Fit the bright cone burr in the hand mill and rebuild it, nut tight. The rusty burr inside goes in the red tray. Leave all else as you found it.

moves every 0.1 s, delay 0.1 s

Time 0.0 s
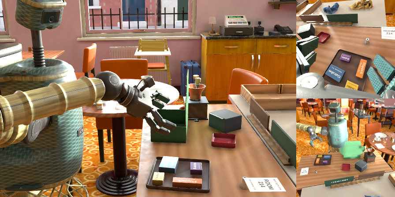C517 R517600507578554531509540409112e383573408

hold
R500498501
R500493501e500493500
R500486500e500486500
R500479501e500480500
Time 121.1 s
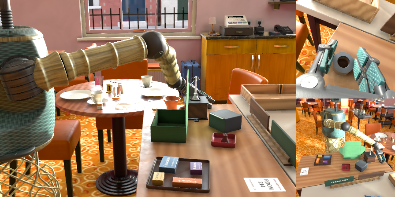C517 R583651703583556508510500401047e506555600

R499486500
R500473500e500485494
R499462500e500479491
R500453500501502500500e497473493
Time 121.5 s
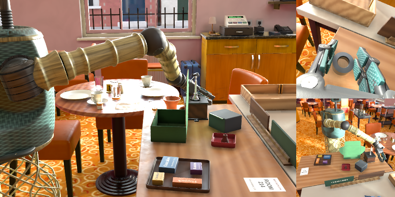C517 R583643703583556508510500401047e506551599

R499449499500504500500e494471497
R499448499500509500500e492476502
R500448499500513500500e489480508
R499449499500514500500e487481512
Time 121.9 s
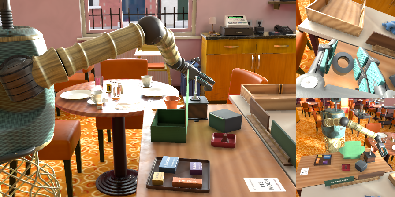C517 R583621703583556501501500400047e504540597

R498448499500514500500e487483513
R496449496500515500500e487484513
R493452490500516500500e487483510
R487461480500517499500e490481503
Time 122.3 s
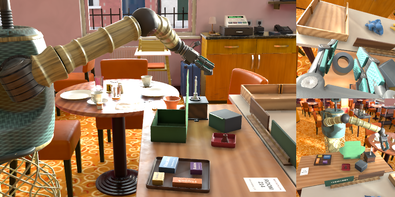C517 R582600701581556483480500402047e499532601

R481470469500518499500e493478494
R476481461500517500500e497478486
R473490457500516500500e500480481
R472495456500515500500e502482478
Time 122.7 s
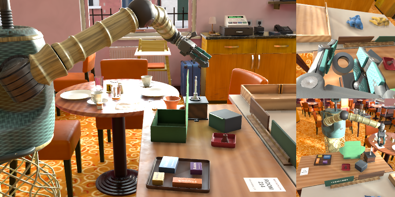C517 R574589688575556465457501410047e496523599

R473498457500515501500e502484479
R476505462500513501500e503490483
R481514470499511500500e505499489
R490517483499507500500
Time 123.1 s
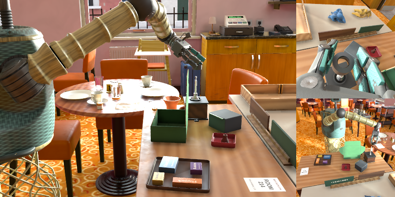C517 R562589671567556452441501419047e497515589

R496515494
R498509499
hold
hold
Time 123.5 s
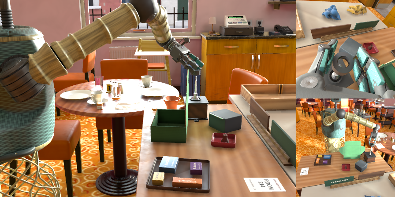C517 R561594668565556448438500422047e498517588

hold
R501505500
R501512500
R501524501e505514504
R500533501e507519505
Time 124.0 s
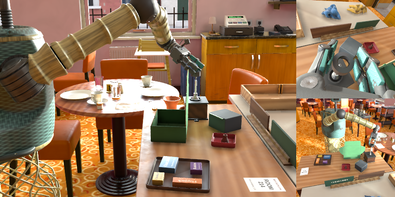C517 R561597668565556448438500422047e498518589

R500539500e507521507
R500540500e507522508
R500537500e506521507
R500532500e505518506
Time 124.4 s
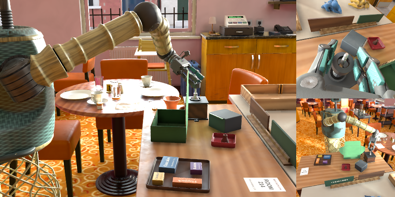C517 R561613668565556448438500422047e501527592

R499524500
R499514501
R499506501
hold
